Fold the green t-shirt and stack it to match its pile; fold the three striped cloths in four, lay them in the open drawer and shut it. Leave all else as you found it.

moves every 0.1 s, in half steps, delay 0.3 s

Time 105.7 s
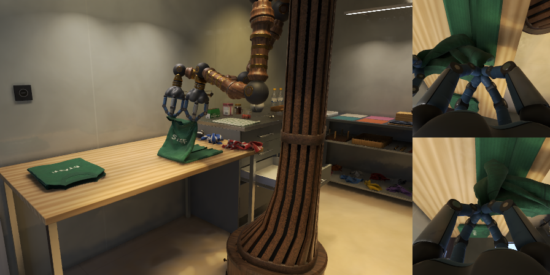C514 R446571699482597482503482402006t500487674i514500673m500512673r491497671e563518711 L482571665481597512598519502006t500514674i513501673m498489672r490499671e557527576

R523524519498500503500 L522522518498500503500
R521524519497500505500 L522522518498500503500
R521524519 L522522518499500504500
R520522517498500503500 L522524518499500504500
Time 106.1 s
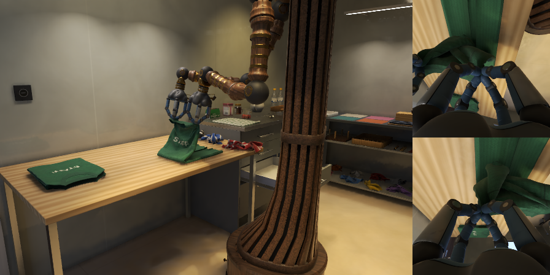C514 R450576703480596479503480402006t500487674i514500673m500512673r491497671e568520712 L486576669477597510597523502006t500514674i513501673m498489672r490499671e557527575

R522522518497500505500 L522524518498498503500
R521522519497500505500 L522522518497498505500
R521522519496500502500 L522522518498500506500
R522524518496500502500 L522522518499500504500
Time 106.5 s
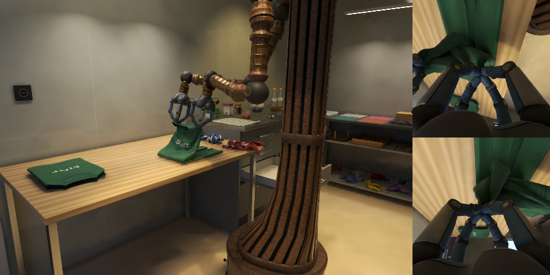C514 R454582707478595477504478403006t500487674i514500673m500512673r491497671e574523713 L490582673475596509597525502006t500514674i513501673m498489672r490499671e557527575

R522524518498500503500 L520522517498500503500
R521524519498500503500 L522522518498500503500
R519522518497500505500 L522524518498500506500
R520522517497500505500 L522524518498498506500
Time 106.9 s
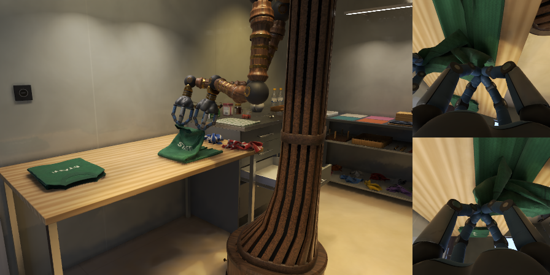C514 R458587711475593474505475403006t500487674i514500673m500512673r491497671e579524713 L494587677471595507596529502006t500514674i513501673m498489672r490499671e557528577

R522524518498500503500 L523524516498500506500
R521524519496502502500 L523524516498500506500
R519524518495502504500 L523524516497500505500
R520524517497500505500 L520522517497500505500
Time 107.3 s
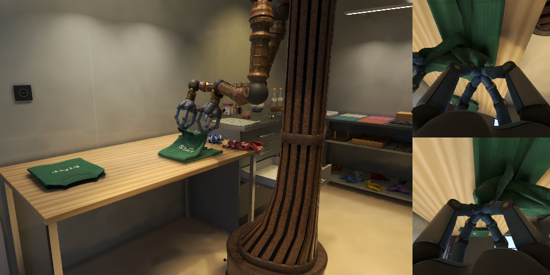C514 R462593715473592472506473404006t500487674i514500673m500512673r491497671e584526714 L498593681467594504595532502006t500514674i513501673m498489672r490499671e557528580

R522524518497500505500 L522524518498500506500
R521524519498500503500 L522524518498498506500
R520524517498500503500 L520524517497498505500
R520524517497500505500 L520524517497500505500
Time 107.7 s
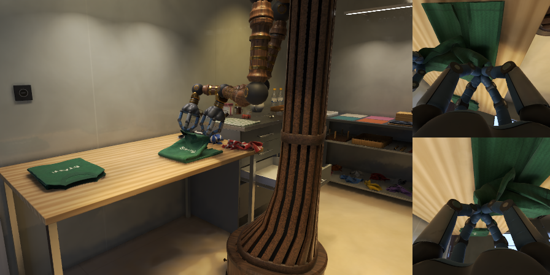C514 R466599719470590469506470405006t500487674i514500673m500512673r491497671e588527714 L502599684463593502593537501006t500514674i513501673m498489672r490499671e558529583

R521524519497500505500 L521524515498500506500
R519524518498500503500 L521524515498500506500
R518524516496500502500 L522524518498500506500
R520524517496500502500 L520522517497500505500
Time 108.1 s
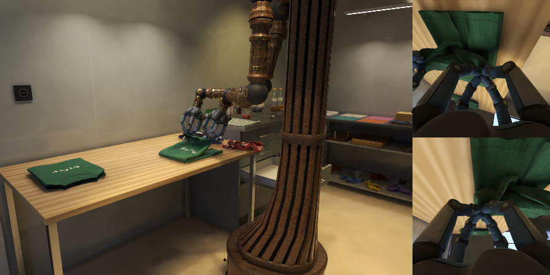C514 R470604723468589467507467406006t500487674i514500673m500512673r491497671e591527714 L506605689459591499591541501006t500514674i513501673m498489672r490500671e558529588

R518520516498500503500 L520520514497500505500
R515516513 L516516512497498505500
R515514510499500502500 L515514510497498505500
R513514509498500503500 L515514510497500505500
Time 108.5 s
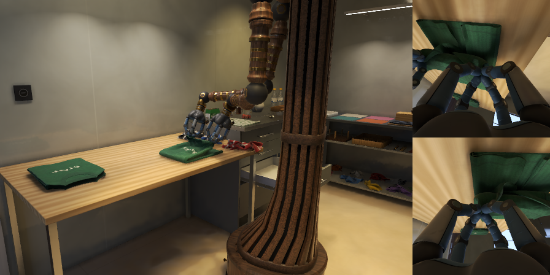C514 R474610727466587464508465407006t500487674i514500673m500512673r491497671e593528715 L511610692455589497589545501006t500514674i513501673m498489672r490500671e559530593

R513516509 L514516512495500504500
R512514511499500502500 L512516511495500504500
R512514511 L514514512497500505500
R514514512499500502500 L515514510497498505500
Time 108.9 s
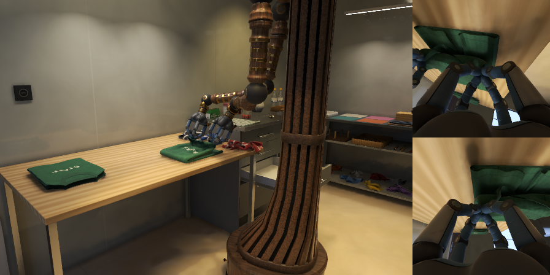C514 R477614730464585463509463407006t500487674i514500673m500512673r491497671e595528715 L514614695452587494587548500006t500514674i513501673m498489672r490500671e560530598

R515514510 L515516510498498503500
R513514509499500502500 L513514509498500503500
R507508505 L509508504
hold
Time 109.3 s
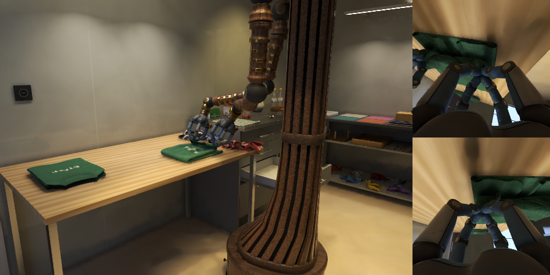C514 R480618733463585462509462408006t500487674i514500673m500512673r491497671e595528715 L516618698449585490586551499006t500514674i513501673m498489672r490500671e561529605

R501498498
hold
hold
hold
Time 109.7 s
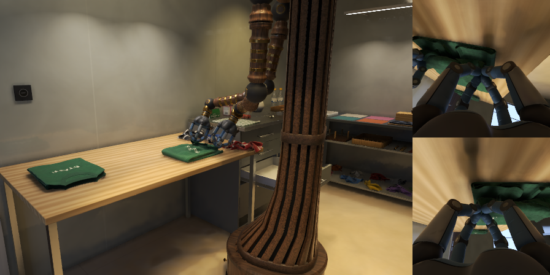C514 R481620735462584461510462408006t500487674i514500673m500512673r491497671e595528716 L518620700447584489585553498006t500514674i513501673m498489672r490500671e562529608

hold
hold
hold
hold
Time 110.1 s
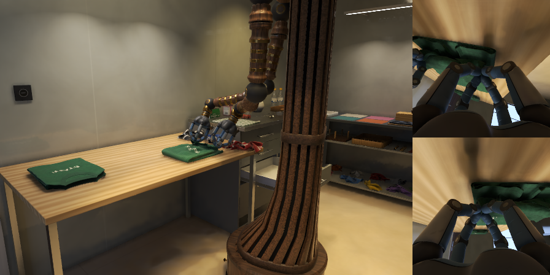C514 R481620735462584461510462408006t500487674i514500673m500512673r491497671e596528716 L518620699447584489585553498006t500514674i513501673m498489672r490500671e562529608

hold
hold
hold
hold
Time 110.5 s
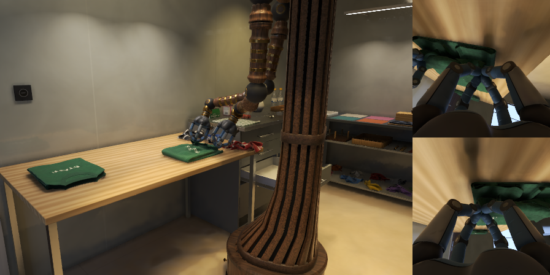C514 R481620735462584461510462408006t500487674i514500673m500512673r491497671e596528716 L518620699447584489585553498006t500514674i513501673m498489672r490500671e562529608

hold
hold
hold
hold
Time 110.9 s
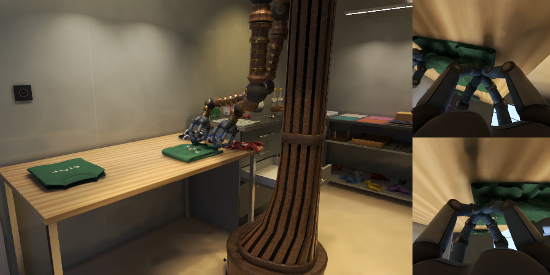C514 R481620735462584461510462408006t500487674i514500673m500512673r491497671e596528716 L518620699448584489585553498006t500514674i513501673m498489672r490500671e562529608

hold
hold
hold
hold
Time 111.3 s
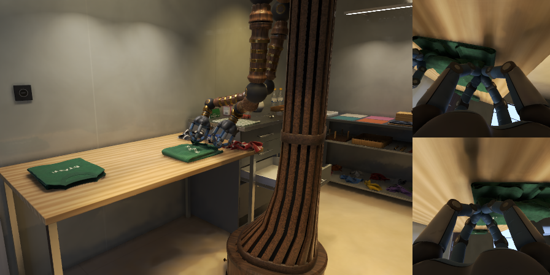C514 R481620735462584461510462408006t500487674i514500673m500512673r491497671e596528716 L518620699448584489585553498006t500514674i513501673m498489672r490500671e562529608

hold
hold
hold
hold
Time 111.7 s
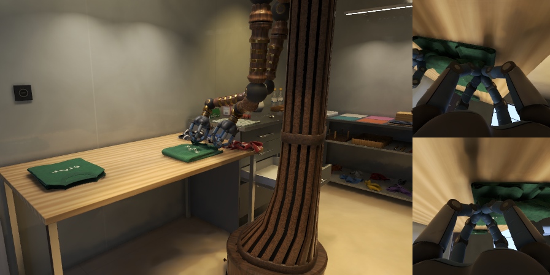C514 R481620735462584461510462408006t500487674i514500673m500512673r491497671e596528716 L518620699448584489585553498006t500514674i513501673m498489672r490500671e562529608

hold
hold
hold
hold
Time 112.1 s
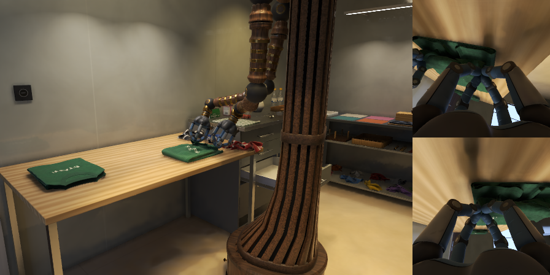C514 R481620735462584461510462408006t500487674i514500673m500512673r491497671e596528716 L518620699448584489585553498006t500514674i513501673m498489672r490500671e562529608

hold
hold
hold
hold
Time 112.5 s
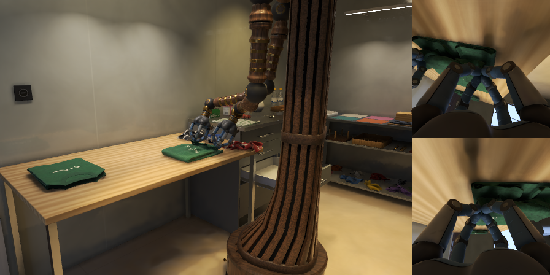C514 R481620735462584461510462408006t500487674i514500673m500512673r491497671e596528716 L518620699448584489585553498006t500514674i513501673m498489672r490500671e562529608

hold
R505504503499500502500 L506504502496498499500
R510508507498500503500 L510508507493498500500
R512510511 L513508509493498500500
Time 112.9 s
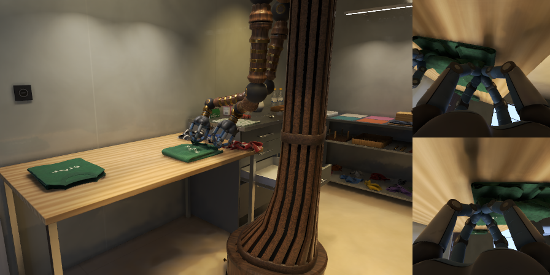C514 R481620735462584461510462408006t500487674i514500673m500512673r491497671e596528716 L518620699448584489585553498006t500514674i513501673m498489672r490500671e562529608

R512510511499500502500 L514510508494498498500
R510508510498502503500 L513510506494498498500
R510508510 L510508507494498498500
R507506505500500500500 L508504503
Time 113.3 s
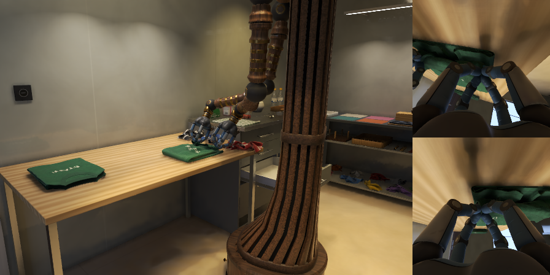C514 R483622736461583460510461409006t500487674i514500673m500512673r491497671e596528716 L519621701448584485585552497005t500514674i513501673m498489672r490500671e563529613

R503500500
L502498497500500500500
hold
Rm500469476r526503479 L501500498i470499477m502529478
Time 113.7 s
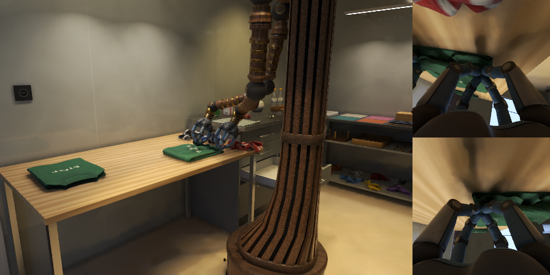C514 R484624738460582459510460409006t500487674i514500673m500512673r491497671e596528717 L522623702449584481586551496005t500514674i513501673m498489672r490500671e563528618

Rt500513491i479500485m500479485r517503488 Lt500487491i479499486m502519487r517500488
Rt500497500i499500499m500500499r496503501 Lt500503500i499499499m502499500r497500501
Rt500485504i514500505m500515505r481503507 Lt500514504i515499505m502484506r482500507
Rt500483505i517500506m500518506r478504508 Lt500516505i517499506m502480507r479500508
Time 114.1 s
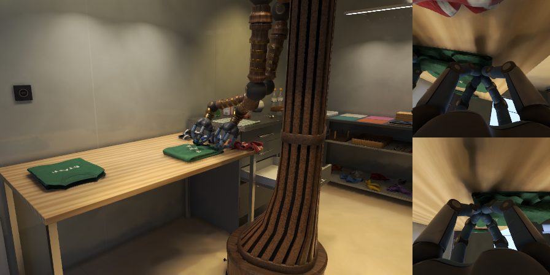C514 R485623738460582459510460409006t500487674i514500673m500512673r491497671e596528716 L522623702449584481586551496005t500514674i513501673m498489672r490500671e563528619

Rt500486504i518500506m501518506r479503507 Li518500506m501481507r481500507
Rt500495502i508500503m500508503r491501503 Lt500505502i508500503m500492503r492500503
Ri502500501r498500501 Li502500500r498500500
Rt500501500i499500500m500499500 Li499500500
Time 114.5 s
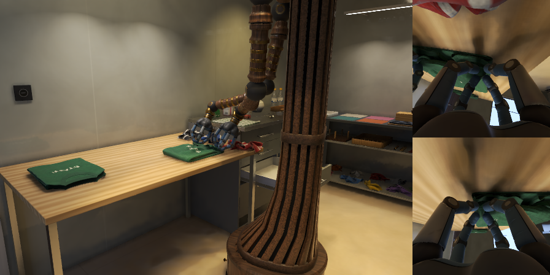C514 R485624739460582459510460409028t500475677i523500677m500523676r478499676e596528716 L522624702449584481586551496028t500525677i523500676m500478676r478500677e563528619

Lm500501499
hold
Rr501500500
hold
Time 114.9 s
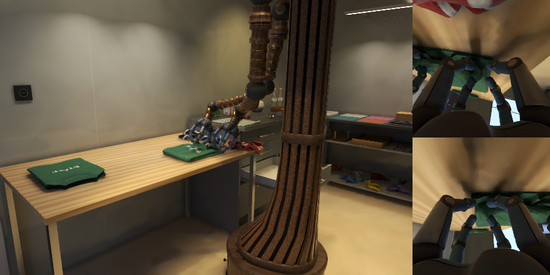C514 R485624738460582459510460409041t500470679i531500679m500531679r469500679e596528716 L522624702449584481586551496041t500530679i531500679m500469679r470500679e563528619

hold
hold
L500498497
L498498499
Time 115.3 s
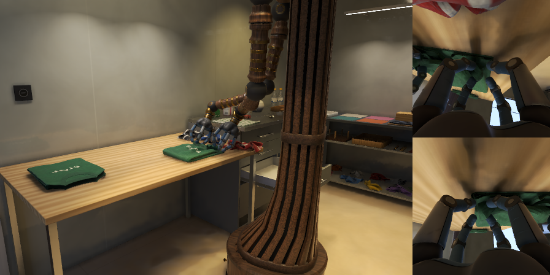C514 R485624738460582459510460409040t500470679i530500679m500530679r470500679e596528716 L522624702449584481586551496040t500530679i530500679m500470679r470500679e563528619

hold
hold
hold
R506498502 L506498502503500500500
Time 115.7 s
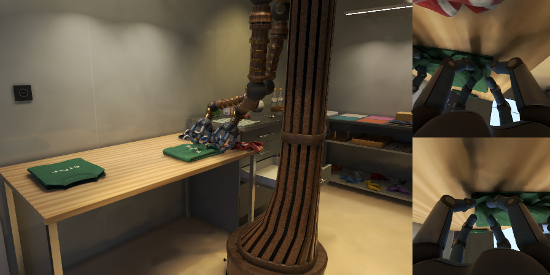C514 R485624738460582459510460409040t500470679i530500679m500530679r470500679e596528716 L521623702449584481586551496040t500530679i530500679m500470679r470500679e563528619

R510496507 L511496505506502499500
R511494508 L513494506506502499500
R511494508 L511494505506500499500
R511496508 L510496507507500497500
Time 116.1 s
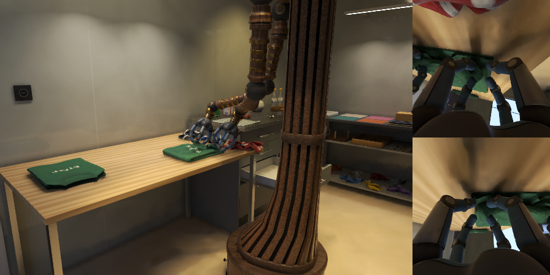C514 R485624739460582459510460409040t500470679i530500679m500530679r470500679e596528716 L522623703449584481586551496040t500530679i530500679m500470679r470500679e563528619

R511498508 L510496507505502496500
R511496508 L511494505504502498500
R511496508 L511494505506502499500
R511496508 L511496505507502497500
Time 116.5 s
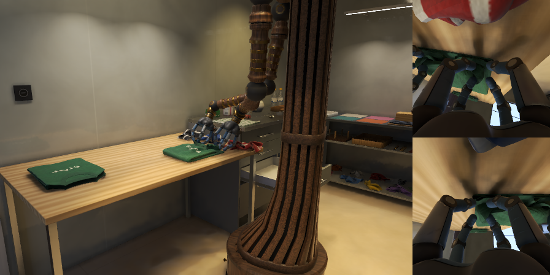C514 R487623741460582459510460409040t500470679i530500679m500530679r470500679e597528716 L524623705450585485586550498040t500530679i530500679m500470679r470500679e563528617

R511492508 L511494505507502497500
R508482506 L509484501510502497500
R504474501 L505474496511502495500
R503470500 L503470495512502494500
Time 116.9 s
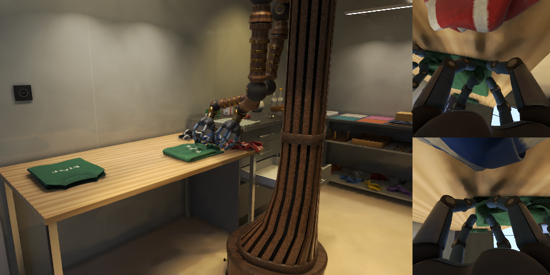C514 R489622743460582459510460409040t500470679i530500679m500530679r470500679e598528716 L526622707451586489587549498040t500530679i530500679m500470679r470500679e563528615

R503468500 L503470495512502494500
R503468500 L502470494512504494500
R501468498 L500470493512504494500
R489464485503500495500 L487464484507502493500
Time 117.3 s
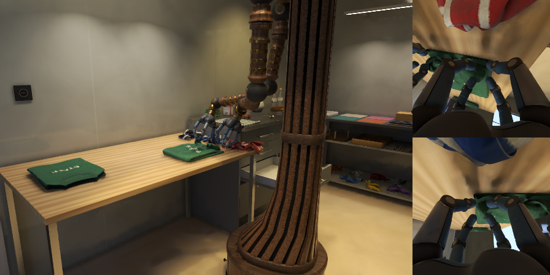C514 R491618745460582459510460409040t500470679i530500679m500530679r470500679e600529716 L528618708454589496589546500040t500530679i530500679m500470679r470500679e562529608

R472456470510500490500 L472458473504500491500
R465452463514498488500 L466454468501500488500e485500470
R466452461515498486500 L464454467500500490500
R466454461513500485500 L465456470500500490500
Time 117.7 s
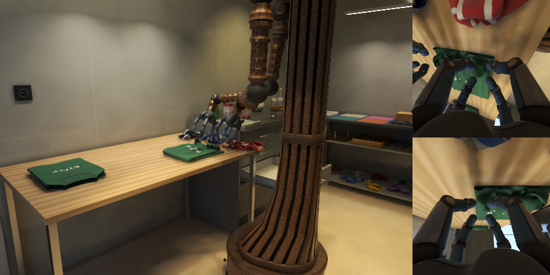C514 R490610744461583460509461408040t500470679i530500679m500530679r470500679e602529715 L527610706459591505591541502040t500530679i530500679m500470679r470500679e561530599

R467454464514500488500 L464456467500498490500
R467452464514500488500 L468454470500500490500
R469454464512500486500 L466454471499500492500
R467454464512500486500 L466456471499500492500
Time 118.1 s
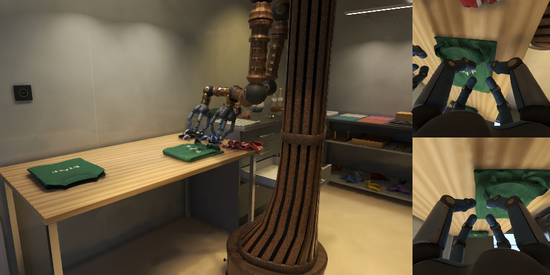C514 R483600736471591470506470405040t500470679i530500679m500530679r470500679e598529714 L519600699467594506595533502040t500530679i530500679m500470679r470500679e558529592

R467454464512500486500 L465456470498500489500
R467452464514498488500 L466456468498500489500
R470456466513498489500 L468458472499500492500
R483474478507500493500 L483474483501500496500
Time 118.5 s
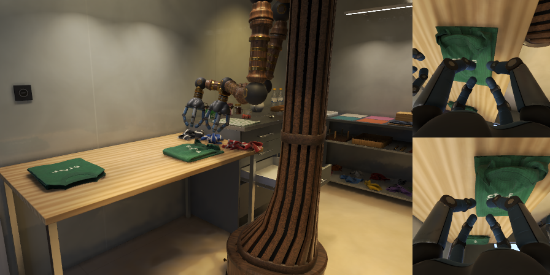C514 R476590729480596479503480402040t500470679i530500679m500530679r470500679e590527714 L512590693475597506597525502040t500530679i530500679m500470679r470500679e558529588

R497492493
R503498500 L503498500
hold
hold
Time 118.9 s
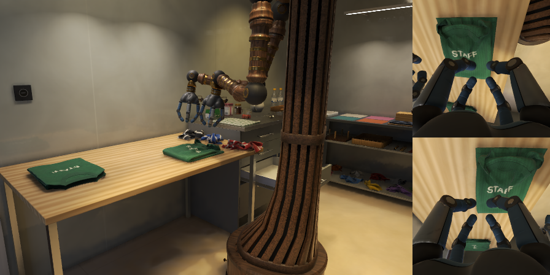C514 R469582723488598488502488401040t500470679i530500679m500530679r470500679e581525714 L506582687482598506598518502040t500530679i530500679m500470679r470500679e558529588

hold
R500500500
R502500501 L502500501
hold
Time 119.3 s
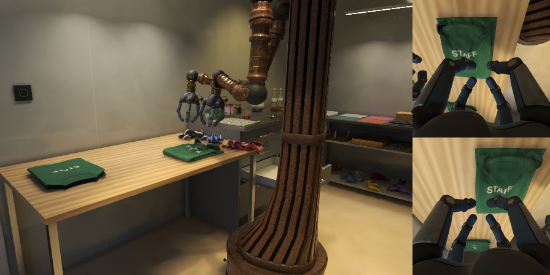C514 R470582723488598488502488401040t500470679i530500679m500530679r470500679e580525714 L506582687481598506598519502040t500530679i530500679m500470679r470500679e558529588

hold
hold
B501503500
B504513500
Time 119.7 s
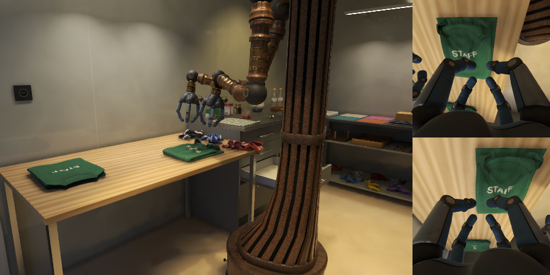C514 R469582723488598488502488401040t500470679i530500679m500530679r470500679e580525714 L506582688481598506598519502040t500530679i530500679m500470679r470500679e558529588

B509526500
B513538500
B516547501
B518552501
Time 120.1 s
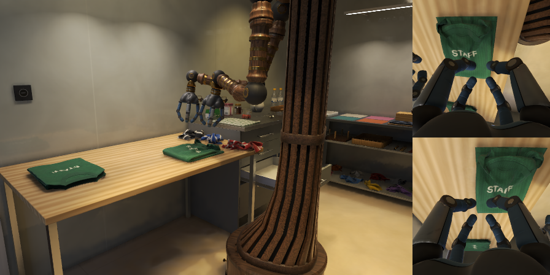C514 R469582722487598487502487401040t500470679i530500679m500530679r470500679e579525712 L505582687481598506598519502040t500530679i530500679m500470679r470500679e556529586

B519553500
B517551500
B515544500
B512534501
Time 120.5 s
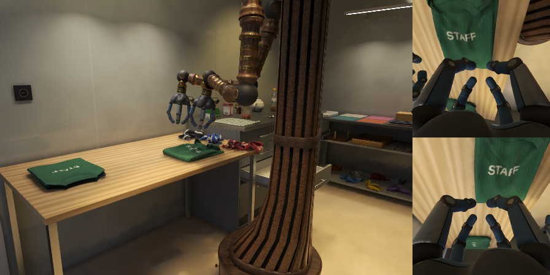C514 R453582706488598488502488401040t500470679i530500679m500530679r470500679e564525697 L489582670481598506598519502040t500530679i530500679m500470679r470500679e542529571

B508522501
B503509500
hold
hold
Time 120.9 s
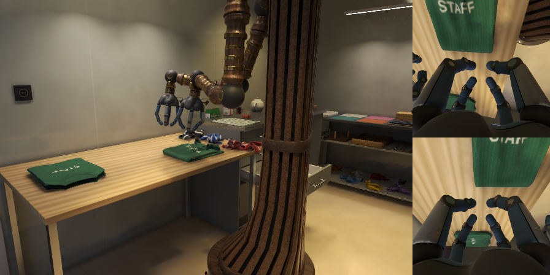C514 R438582690488599488502488401040t500470679i530500679m500530679r470500679e550525682 L474582655482598506598518502040t500530679i530500679m500470679r470500679e527529556

hold
hold
hold
hold
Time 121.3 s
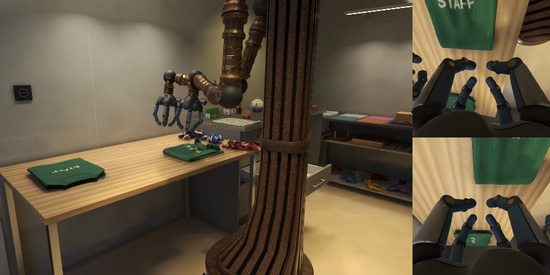C514 R437582689488598488502488401040t500470679i530500679m500530679r470500679e548525680 L473582654481598506598519502040t500530679i530500679m500470679r470500679e526529554

hold
hold
hold
R503528502502500497500 L503530502498500496500
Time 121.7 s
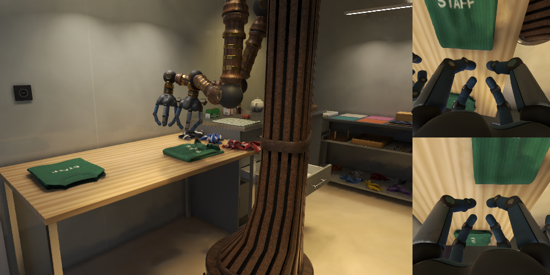C514 R437582689488598488502488401040t500470679i530500679m500530679r470500679e548525680 L473582654481598506598519502040t500530679i530500679m500470679r470500679e526529554

R502560504506500495500 L502560504497500490500
R499570504506500495500 L502570504497500490500
R500570503506500495500 L502570504499500492500
R503568502506500495500 L503570502499500492500
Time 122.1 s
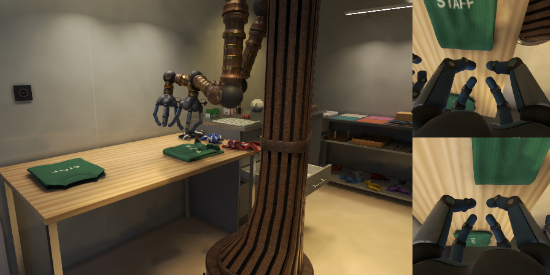C514 R437585689489599488502488401040t500470679i530500679m500530679r470500679e547525680 L474584654483598505598517502040t500530679i530500679m500470679r470500679e526529555

R505566503508500496500 L503568502497500490500
R502566504508500496500 L505568503497500490500
R502568504506502495500 L505568503499500492500
R502568504506502495500 L502568504499500492500
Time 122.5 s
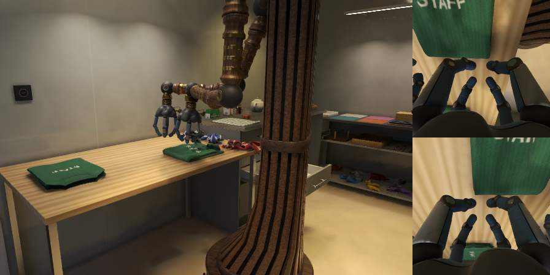C514 R437601690494600493502493400040t500470679i530500679m500530679r470500679e545524681 L474601655490599503599510502040t500530679i530500679m500470679r470500679e526530558

R502562504508500496500 L503564502497500490500
R503542502 L502542501
R502518501 L501520498
R504510498 L504510498
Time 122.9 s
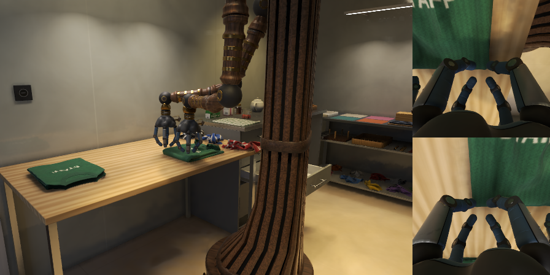C514 R437615691498600497501497400040t500470679i530500679m500530679r470500679e539522681 L475615656496600501600504501040t500530679i530500679m500470679r470500679e526530565

R504510498500500500500 L503510500
R501510498 L500510500
R500510500 L500510500
R500510500 L501512498
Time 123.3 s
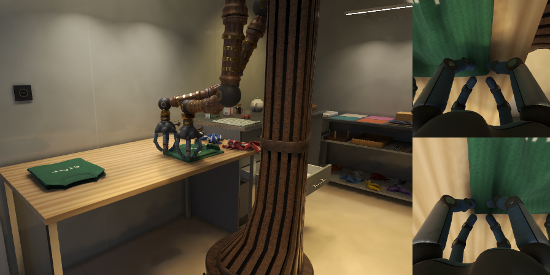C514 R437624692500600500501500400040t500470679i530500679m500530679r470500679e537521681 L475624656500600499600500501040t500530679i530500679m500470679r470500679e526530568

R500508500 L503510500
R501506498 L503504500
hold
hold
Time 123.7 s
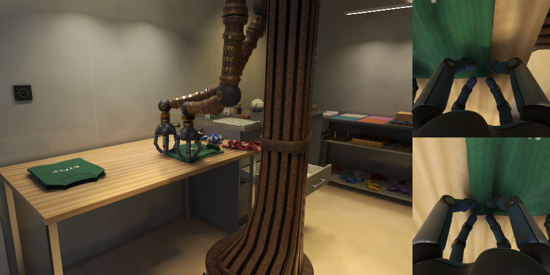C514 R437626692500600500501500400040t500470679i530500679m500530679r470500679e535520681 L475627656500600500600500501040t500530679i530500679m500470678r470500679e525530569

hold
R504502501i499500500 L502504501m499500501
R507506500i499499500 L500508503
R507508500i499499499 L502508504i501500500
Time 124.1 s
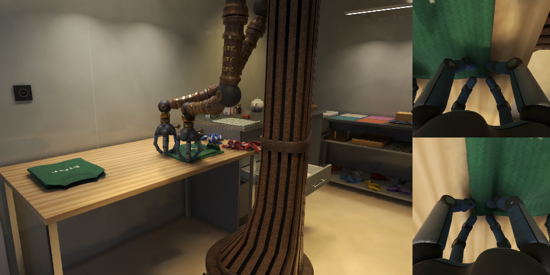C514 R437627692500600500501500400040t500470679i530500679m500530679r470500679e534520681 L475627656500600500600500501040t500530679i529500679m500470678r470500679e525530569

R506508499 L503508502t500499499
R504506501t500500499i501499500 Li503500501m501498501
Ri502500501 Li504500502
Ri503500502 Li505501502m502497501
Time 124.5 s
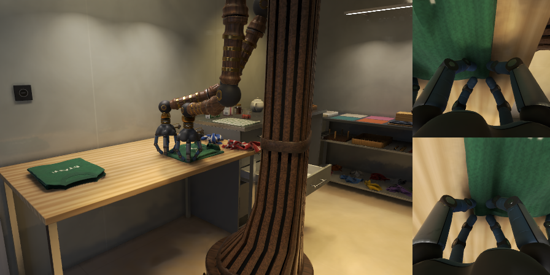C514 R438628692500600500501500400040t500470679i529500679m500530679r470500679e535520681 L475628657500600500600500501039t500530679i528500678m499472679r470500679e525529570

Rm501499499 Li506501502
R503504500i504499502 L503506500m503497501
Rt500500501i502499502m501497500r502500500 Lt500499500i504500502m502499501r501500500
Rt500503501i498500502m500495500r506500500 Lt500496500i499500502m501503501r505500500
